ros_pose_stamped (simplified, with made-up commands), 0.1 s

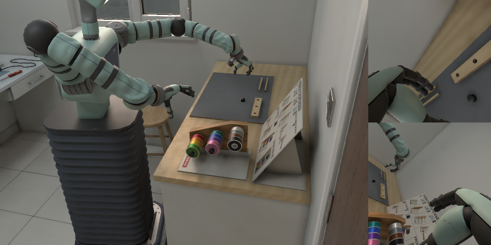R 397 -303 340, 35 36 -87, 61 61 50, 81, tips 13 -10 103, 18 89 104, 3 90 105. L 638 315 194, -20 39 -90, -97 -21 13, 54, tips 13 -6 104, 17 -72 105, 3 -72 105. Base. Camera 517 -1325 875, -9 86 -51, 100 8 -5
right_pose: {position: {x: 0.3974, y: -0.3029, z: 0.3395}, orientation: {x: 0.370, y: 0.892, z: 0.240, w: 0.098}}
right_gripper: {position: 0.0806}
right_thumb: {thumb_x: 0.0127, thumb_y: -0.0104, thumb_z: 0.1033}
right_index: {index_x: 0.0178, index_y: 0.0890, index_z: 0.1043}
right_middle: {middle_x: 0.0034, middle_y: 0.0897, middle_z: 0.1053}
left_pose: {position: {x: 0.6383, y: 0.3146, z: 0.1939}, orientation: {x: -0.748, y: 0.624, z: 0.209, w: 0.088}}
left_gripper: {position: 0.0536}
left_thumb: {thumb_x: 0.0126, thumb_y: -0.0061, thumb_z: 0.1042}
left_index: {index_x: 0.0173, index_y: -0.0723, index_z: 0.1054}
left_middle: {middle_x: 0.0032, middle_y: -0.0724, middle_z: 0.1049}
base: {forward: 0.0000, left: 0.0000, turn_left: 0.000}

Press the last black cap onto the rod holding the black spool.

right_pose: {position: {x: 0.3976, y: -0.3030, z: 0.3394}, orientation: {x: 0.371, y: 0.892, z: 0.241, w: 0.098}}
right_thumb: {thumb_x: 0.0126, thumb_y: -0.0103, thumb_z: 0.1033}
right_middle: {middle_x: 0.0034, middle_y: 0.0896, middle_z: 0.1053}
left_pose: {position: {x: 0.6435, y: 0.3315, z: 0.1563}, orientation: {x: -0.767, y: 0.624, z: 0.139, w: 0.059}}
left_gripper: {position: 0.0542}
left_thumb: {thumb_x: 0.0126, thumb_y: -0.0058, thumb_z: 0.1042}
left_index: {index_x: 0.0172, index_y: -0.0725, index_z: 0.1054}
left_middle: {middle_x: 0.0032, middle_y: -0.0726, middle_z: 0.1050}
base: {forward: 0.0000, left: 0.0001, turn_left: 0.001}
